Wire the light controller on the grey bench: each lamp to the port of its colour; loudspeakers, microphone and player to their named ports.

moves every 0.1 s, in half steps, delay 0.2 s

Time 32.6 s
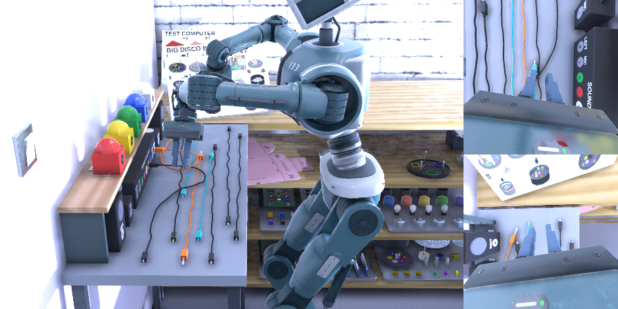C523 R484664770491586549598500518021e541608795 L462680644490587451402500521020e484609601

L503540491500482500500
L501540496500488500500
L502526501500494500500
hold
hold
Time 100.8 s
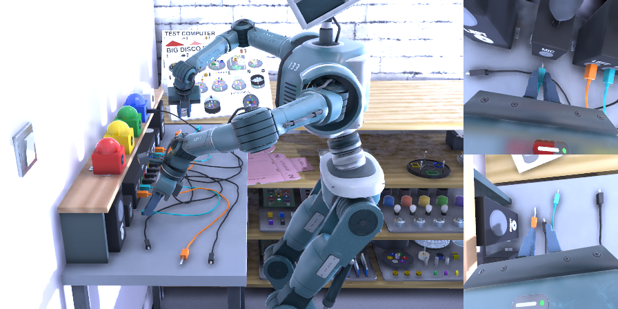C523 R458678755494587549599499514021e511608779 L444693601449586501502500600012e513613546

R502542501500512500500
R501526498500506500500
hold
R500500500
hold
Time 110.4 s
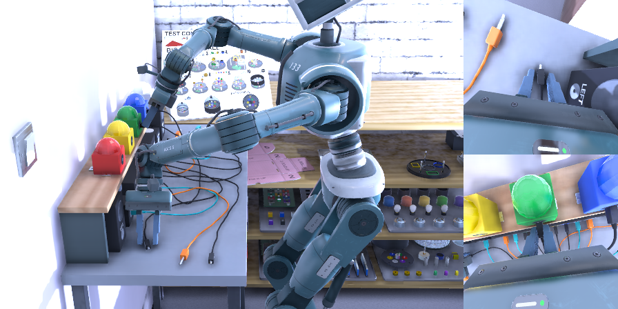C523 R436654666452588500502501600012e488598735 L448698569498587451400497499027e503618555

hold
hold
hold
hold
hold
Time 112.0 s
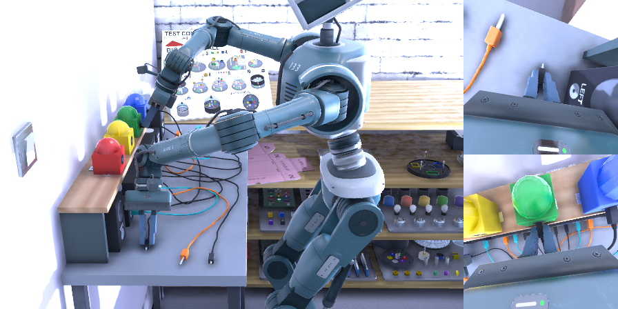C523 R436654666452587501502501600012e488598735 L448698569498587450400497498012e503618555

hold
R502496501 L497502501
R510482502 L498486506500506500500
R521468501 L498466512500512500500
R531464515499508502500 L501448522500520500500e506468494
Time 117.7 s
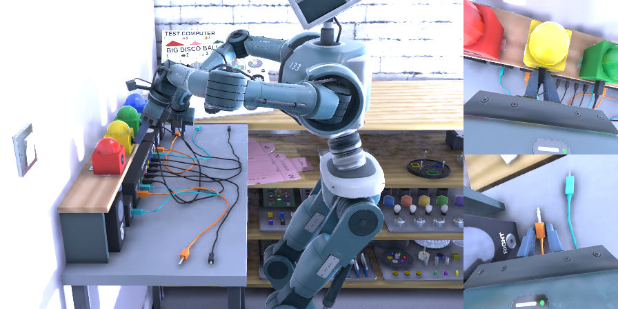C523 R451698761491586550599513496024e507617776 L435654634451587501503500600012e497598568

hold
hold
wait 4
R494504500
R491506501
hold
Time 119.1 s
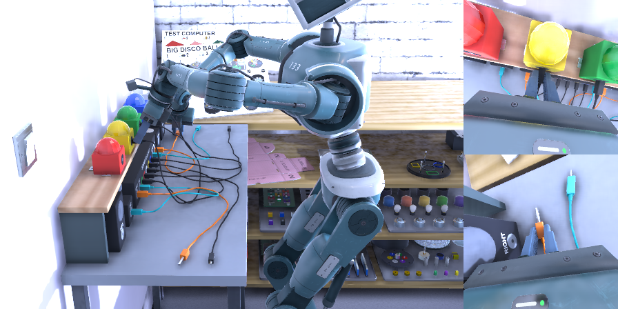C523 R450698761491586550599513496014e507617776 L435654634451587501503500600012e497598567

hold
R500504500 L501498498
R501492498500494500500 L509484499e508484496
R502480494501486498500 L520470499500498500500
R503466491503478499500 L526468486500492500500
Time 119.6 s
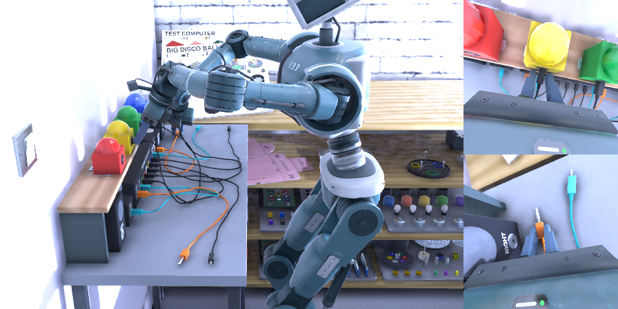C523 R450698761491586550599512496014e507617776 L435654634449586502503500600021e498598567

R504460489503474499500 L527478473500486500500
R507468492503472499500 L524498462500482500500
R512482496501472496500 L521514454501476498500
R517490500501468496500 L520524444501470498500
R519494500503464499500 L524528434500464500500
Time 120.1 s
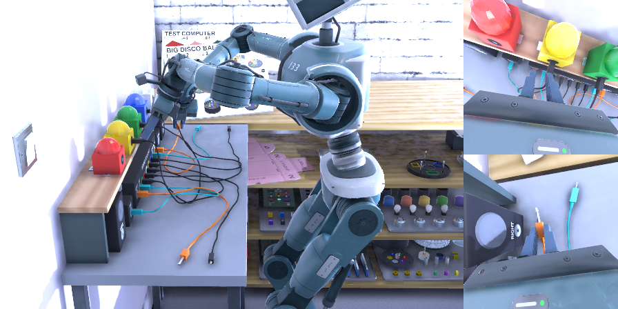C523 R452690759481586548598511519014e511613780 L441649627449586496491500600021e502594563

R523494502503464499500 L528530429500462500500e520508473
R523494502503464497500 L528530429500462500500e523506472
R521494501503462497500 L528530429500462500500
R522496499503462497500 L528530429500462500500
R520496499503464497500 L527530431500462500500
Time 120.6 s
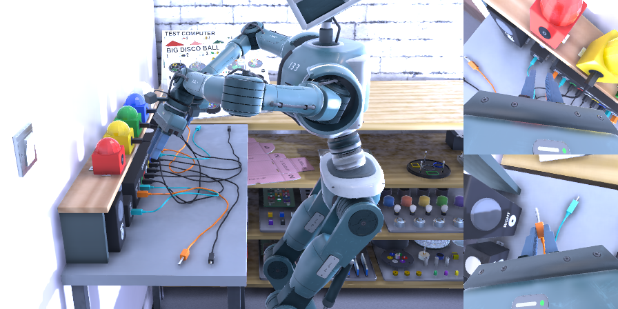C523 R457688759467585541586509551014e521612787 L448657609454586480459499591021e507597555

R517496500501464496500 L529530432501462498500
R515498501501464496500 L530530430499462497500
R510500502503466499500 L530530430498464499500e526512475
R506500500503466499500 L529530432500464500500e528512476
R502502501503464497500 L529528432500462500500e528516476
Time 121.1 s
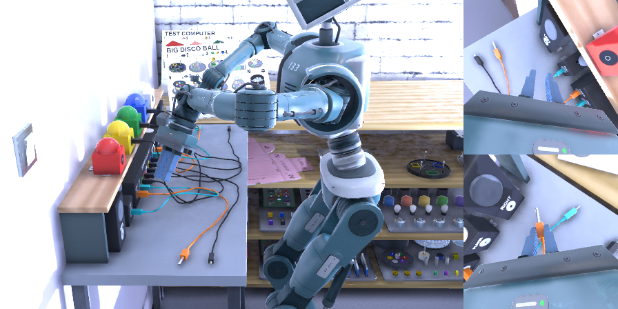C523 R462687759457585529563506577014e533613793 L456665590465587465429500571021e514602547

R496506501503464497500 L530530430500462500500e526520480
R489508502503464497500 L529530432500462500500e529518479
R482510502501464496500 L529530432501462498500e528518480
R478512503501464496500 L528528434501464498500e528516482
R470514502503464499500e496510501 L527526442500466500500
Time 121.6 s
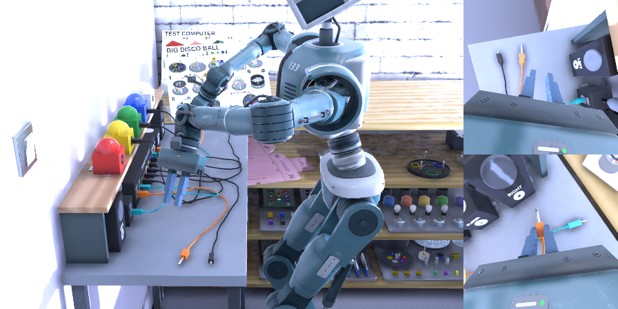C523 R461688759451586515534503594014e541615796 L465673571479587455409500541021e522606541

R466518500503466499500e490512498 L525526449500470500500
R470518500503472499500 L519534460500474500500
R475512499503480499500 L512542472500478500500
R485508499501490498500 L507544486498484499500
L501540496500490500500
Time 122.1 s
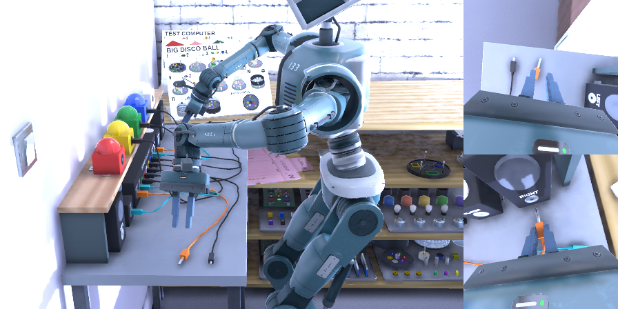C523 R453692759450586502505501600014e540616796 L471682557493587451401500514021e529610537

L500524500
L500508500
L499500502500500500500
hold
hold
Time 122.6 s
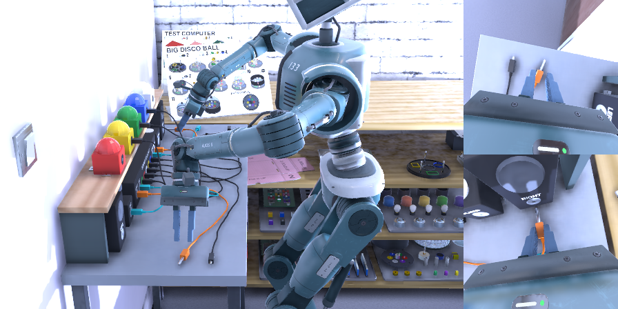C523 R452693759450587501503501600014e538616795 L472689556497587451400500507021e527613537

L500500500
R502498501
R504498499
hold
hold
hold
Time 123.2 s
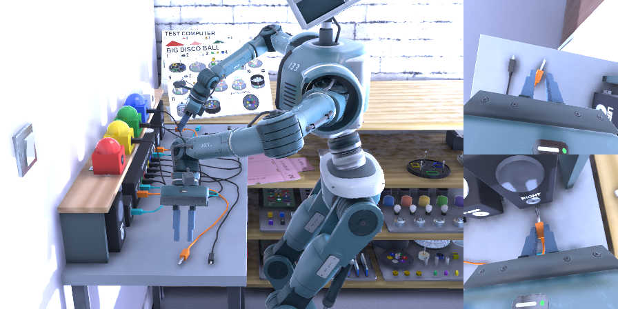C523 R452693759450587501503501600014e538616795 L472689556497587451400500507021e526613538

R492500499
R482498496
R480500497
R484500498499500502500 L500502500
R483500500 L500506500500506500500
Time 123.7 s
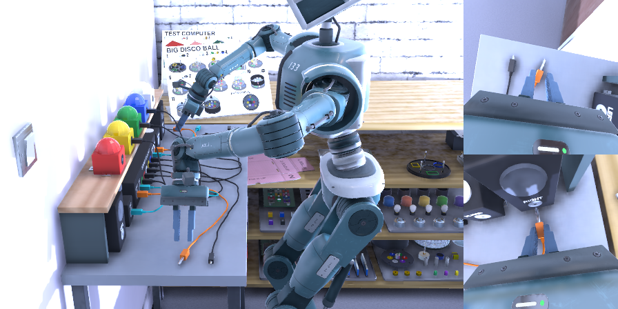C523 R450692759450587501503501600014e537616795 L472689556497587451400500507021e526613538

R480500501 L500514500500514500500
R478500501 L503522499498522499500
R478498501 L503528499498526499500
R474498501 L501530498500518500500
R472500501 L500532500500510500500
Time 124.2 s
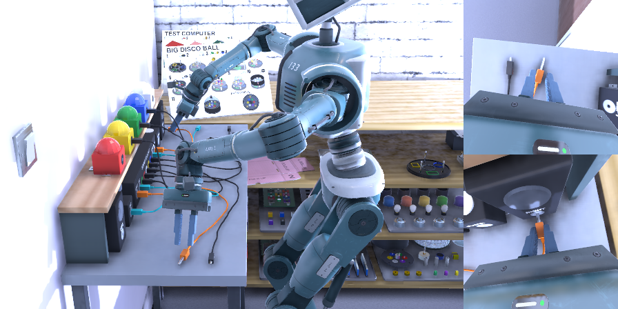C523 R445693759450586501503501600014e533616793 L472692556491587451402501519021e527614537

R470500500 L500526500e501514498
R468500501 L497518501
L498512499
R481498500
hold
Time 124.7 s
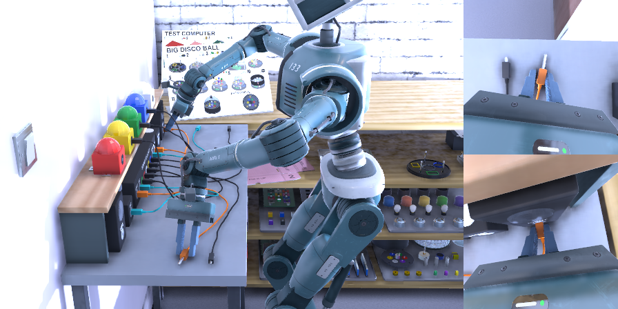C523 R441693759451587501503501600014e529616791 L472699556487586451403501526021e528617537

L498502499500500500479
hold
hold
R481500500501498504500
hold
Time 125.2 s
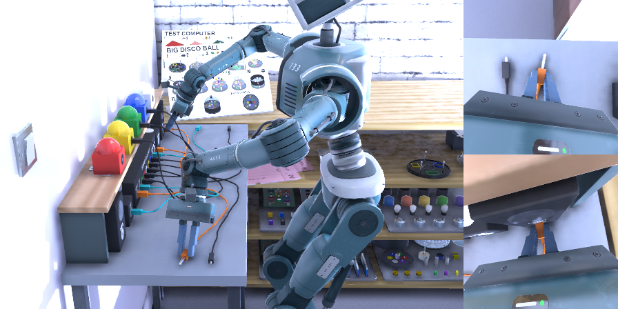C523 R441693759451587501503501600014e528616791 L473699556487586451403500526014e528617537

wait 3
L496504501
L494504500
hold
hold
L496504501
hold
R485500499
R494500498
R498500499501500504510
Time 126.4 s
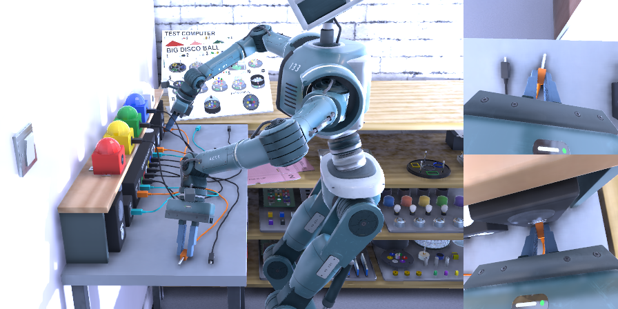C523 R441693759451587501503501600014e528616791 L472699556487586451403500526014e528617537

R499500497501500504509
hold
R500500500
R506490502 L497498501502504501500
R517474500 L499484504502510501500
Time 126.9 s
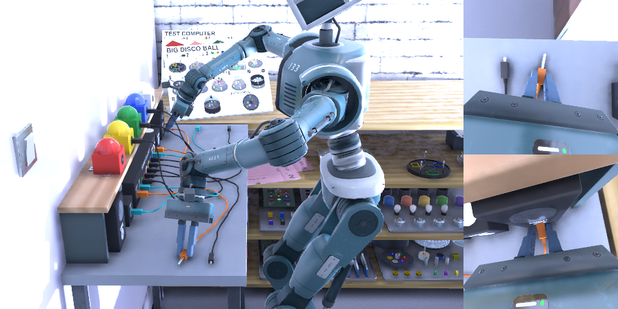C523 R441693759449586501503500600023e529616791 L472699556488586451403501526014e528617537

R525460503500506500500e526486510 L499466508500518500500
R527458508500518500500 L497454514500526500500
R523468513500528500500 L493458514500530500500
R520480516498536499500 L484468514498532499500
R516486514498538499500 L478478513498534499500
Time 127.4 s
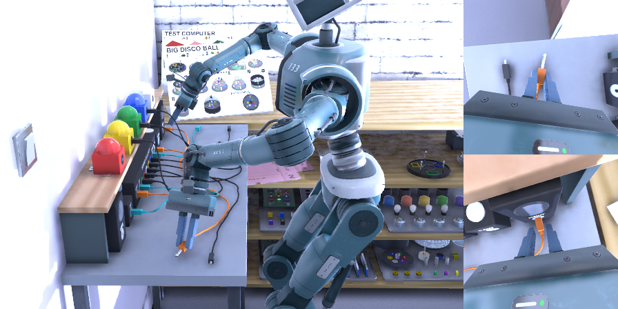C523 R445685760449586504509500600023e534614794 L471692558481587454408500538014e532616535

R516488514500538500500 L476482513500536500500
R515488516500538500500 L477484515502538501500
R515486516500538500500 L477486515501538503500e514492497
R516488514500538500497 L477490515499536502500e510492497
R517490512500538500497 L477494515500536500500
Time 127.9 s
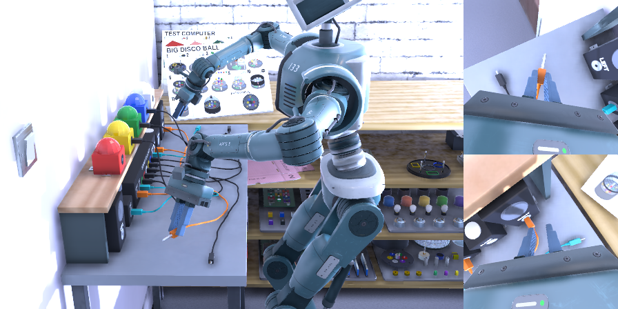C523 R450681764454587521542501591023e535613794 L466686562467587463425500566014e536615533

R518492515500540500500 L477500515500536500500
R518492515500540500500 L477504515500538500500
R518494515500538500500 L477510517500538500500
R518496515500538500500 L477514517500536500500
R520498516501538498500 L479516516500536500500
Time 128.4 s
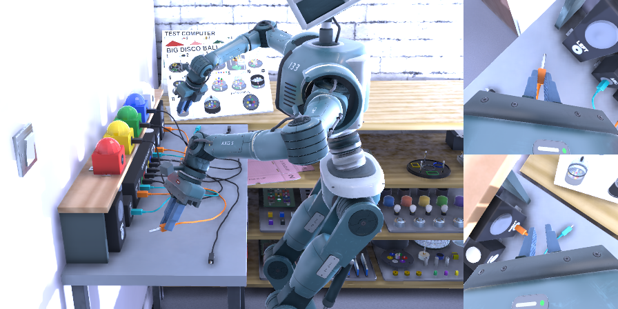C523 R455678768465587536572500569020e532612792 L460685566456586476453500588014e539615532

R521500514501538498500 L481518517500538500500
R521502514500538500500 L476520515500536500500
R521504514500538500500 L470522513500534500500
R521504514500538500500 L469520510502528501500
R521504514500538500500 L472516507502520501500
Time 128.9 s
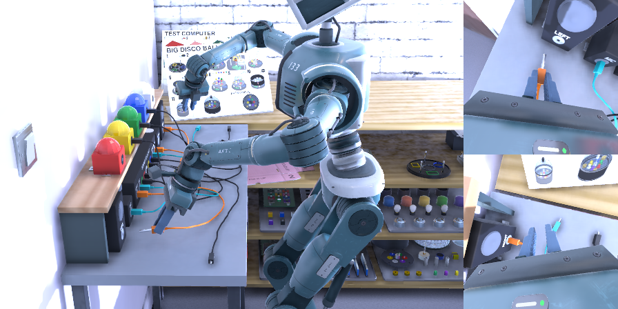C523 R460677772481587546592500539020e528612791 L454689571450586493485500599014e538616533

R523506513498538499500e491494495 L480512503499514502500
R521506512500536500500 Le492494504
R519506511500534500500 L498500499
R516512510500530500500
R511522506500528500500
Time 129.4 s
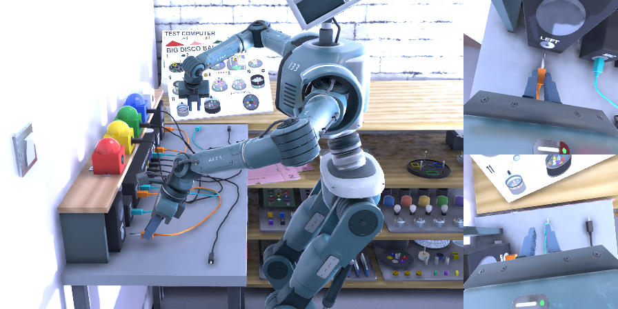C523 R466679776499587550600499504020e526611790 L447693572449586502503500600014e534616534

R506532502500528500500
R504536499500524500500
R504532499500518500500
R503522499500512500500
R500510500500506500500
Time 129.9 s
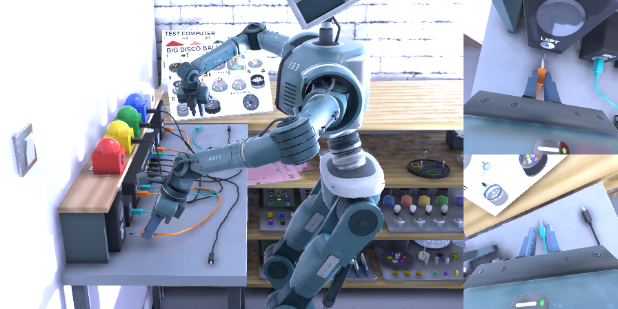C523 R469684777511587549598499479020e522613788 L447693572449586502503500600014e534615534

hold
hold
hold
hold
L502500501
R500498500 L502498501
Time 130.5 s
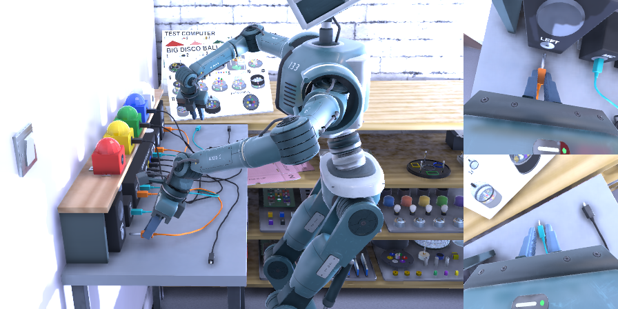C523 R469688777515586548596499472020e521614787 L447693572449586502503500600014e534615534

hold
L500500500501500498500
hold
L500500500
L496500501
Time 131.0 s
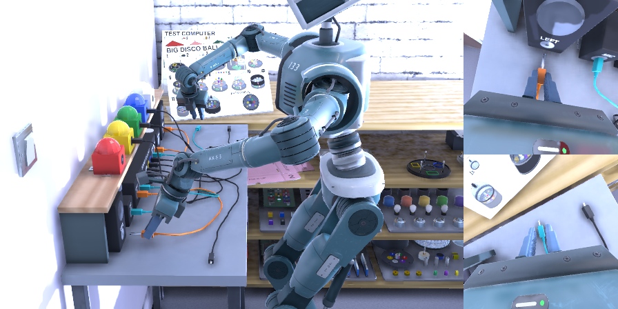C523 R469688777515586548596499472020e521614787 L448693572449586502503499600014e534615534

L485500501
L478502501
L480502501
L483500500
L483500500
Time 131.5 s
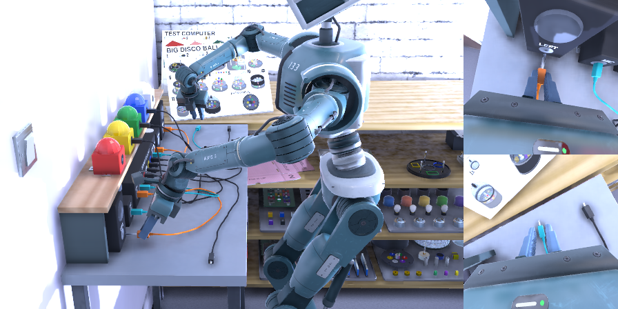C523 R469688777515586548596499472020e521614787 L444693572450586502503499600014e531615535

R496510499 L480500501
R492528497498500499500 L477500500
R492540497 L475500499
R496540499 L470500500
R496532499 L470500500
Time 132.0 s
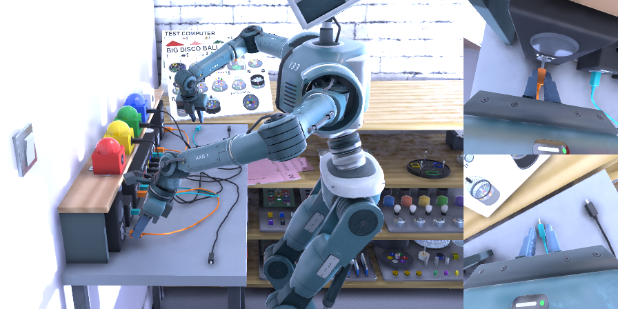C523 R468692777515587547596499472020e520615786 L440693572450587502503499600014e527614537

R498524499 L464500500
R496516499500498500500 L462500499
hold
R498502499 L481500500
R496502499500500500480
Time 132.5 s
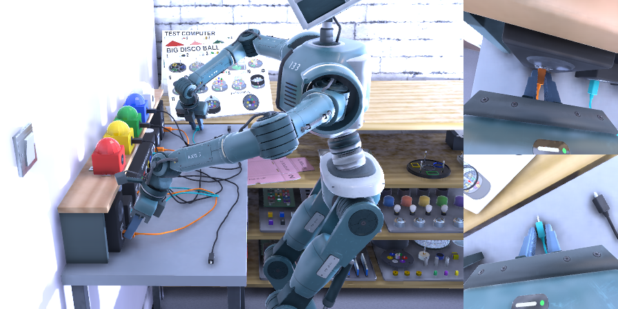C523 R468698777515587547596499472020e518618785 L436693572451587502503499600014e523614539

hold
hold
hold
hold
hold
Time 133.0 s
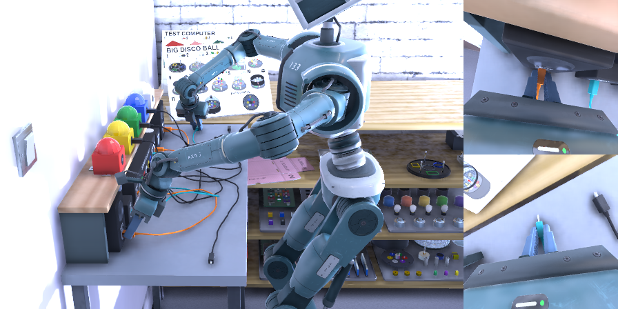C523 R468698776515587547596499472012e518618785 L436693572451587502503499600014e523614539

hold
hold
R496504501
hold
hold
R496504501 L489500500
L496500499501500504510
L498500499501500504509
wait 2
R498500499 L502498501
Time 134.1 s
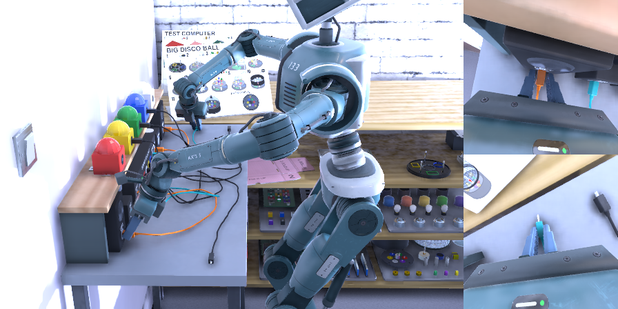C523 R468698776515587547596499472012e517618785 L435693572450586502503499600023e524615539

R497486497500494500500 L511484500e513488494
R495466492500486500500 L522464499500498500500
R493452485500476500500 L537452492500486500500
R491448478500470500500 L547452487500476500500
R491458473500468500500 L548458483500468500500
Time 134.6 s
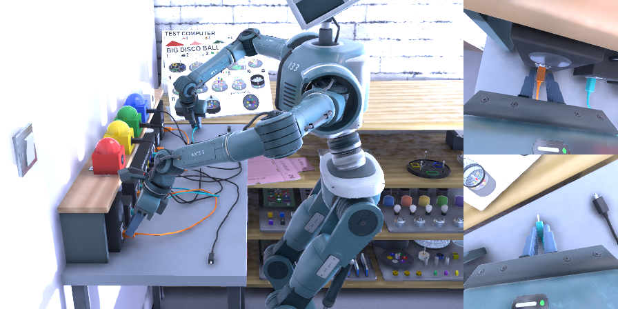C523 R467695776512587548597499477012e518617785 L438689572449586502502499600023e527613537

R489468471500466500500 L547466483500462500500
R487472470500464500500 L544470484501460498500
R486470467500462500500 L544472484501462498500
R487472466500462500500 L547470483498462499500
R487472466500464500500 L548470483498462499500
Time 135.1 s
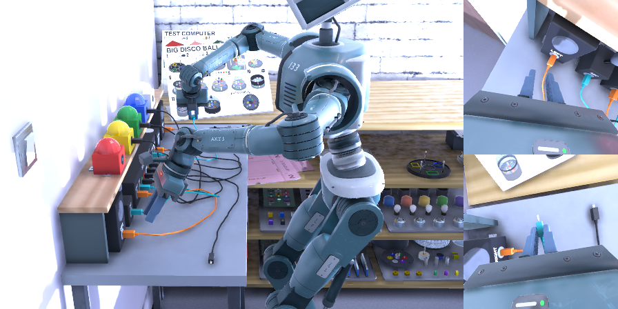C523 R465685769498587549600499505012e521613787 L449679569451586488476499597023e537613533

R488474468500464500500e506482502 L547472483501462498500
R489478466500462500500 L545474482501462498497
R487484466499462502500 L545480482500462500500
R487490466500464500500 L544484484500462500500
R489498466500464500500 L544490484501462498500
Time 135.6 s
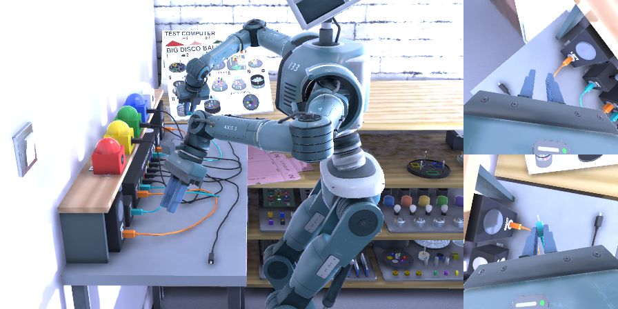C523 R461677759479587545590500543012e522609787 L463670564460587470440500580023e542613532

R489502464500462500500 L543498481501462498500
R489508464500462500500 L541508481500460500500e504496499
R489512464500464500500 L541516481500460500500
R489520464500464500500 L539524480500462500500
R489526464500462500500 L537534479501462498500
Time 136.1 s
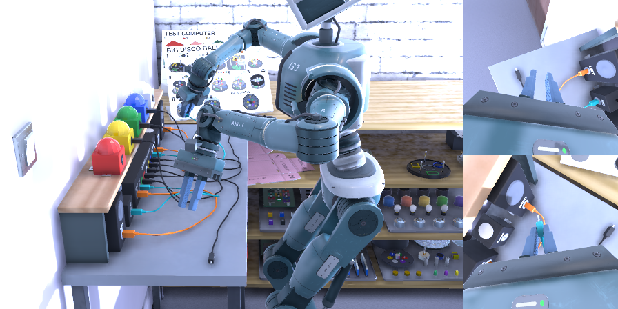C523 R458676749464587534570500572012e522609787 L475669559473587458415499553020e545613531

R489528464499462502500 L535538479499464497500
R489528464499462502500 L533538480498466499500
R489528464500462500500 L527544484500468500500
R490528462500464500500 L519550488502470501500
R493526468500468500500 L511550493500478500500
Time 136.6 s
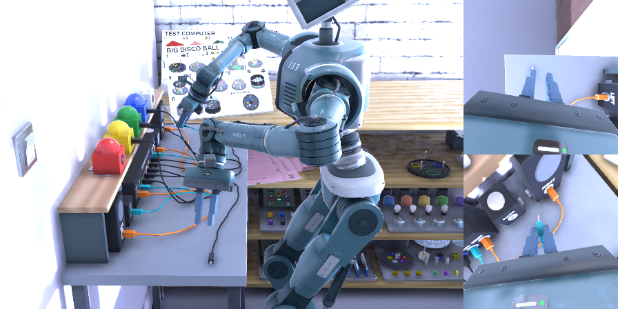C523 R455683740454587520541501591012e521611787 L485677554490587451402500521020e545615531

R492522476500474500500 L504544499500486500500
R488520481500478500500 L501526503500492500500
R482518485500480500500 L500508500
R476518491500482500500
R471518498500486500500
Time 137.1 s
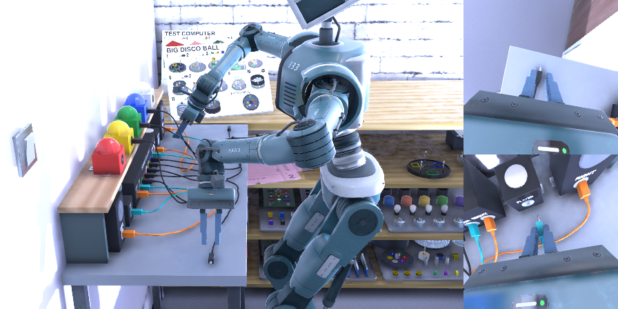C523 R453689732450587507516501599012e519614786 L488688552499587450400500503020e541616532

R481510500500492500500
hold
hold
hold
hold
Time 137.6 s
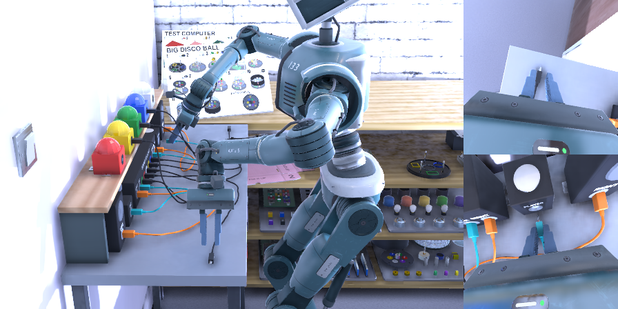C523 R448693730450587501503501600012e517615784 L488689552499587450400500502020e541616532

hold
R502500501
hold
R502500501
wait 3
R490498498500498500500e495494496
R480498497e486492491 L500504500e499496504
R477498498e486494491 L499518502e493498502
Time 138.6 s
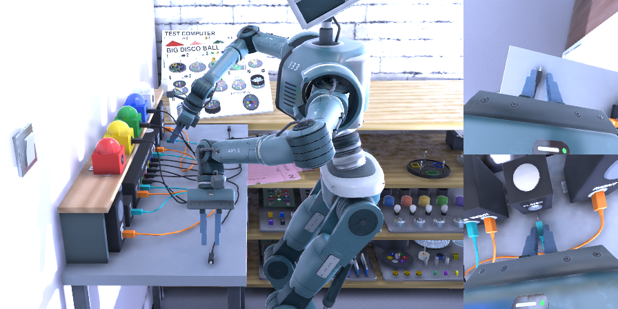C523 R448693731450586501503501600012e517615785 L488689552499587450400500502020e541616532

R478500501 L499532502e487506502
R478502501 L501540503
R477500500 L499536502502502501500
R472500501 L500528500
R470500500 L498520499
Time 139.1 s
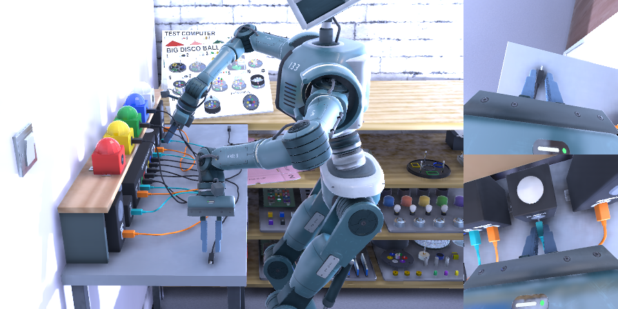C523 R443693730450587500502501600012e514613782 L488695552499587450400500502020e539617532

R477500500
L497504501
L497504501501500498480
hold
hold
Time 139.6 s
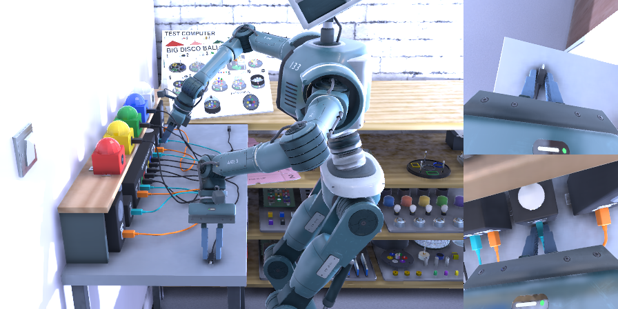C523 R441693730451587501503501600012e512613781 L489698552498587450400500503020e538618533

R477500500
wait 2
R487500500
R496500501499498504510
R498500499499498504509
hold
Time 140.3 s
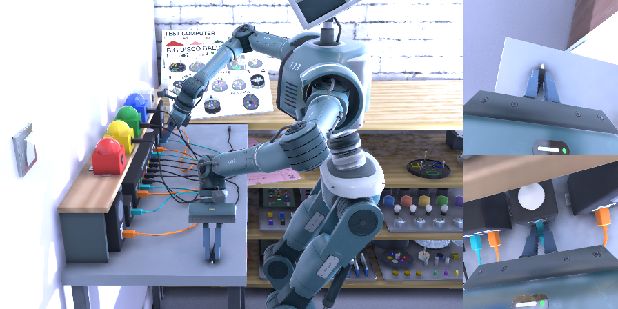C523 R441693730451587501503501600012e512613781 L489699552499587450400501503012e538618533

hold
R503498499 L496500499
R511484500 L497484503500506500500
R523464502500502500500 L497462509500512500500
R540446512500512500500 L493444521499522502500
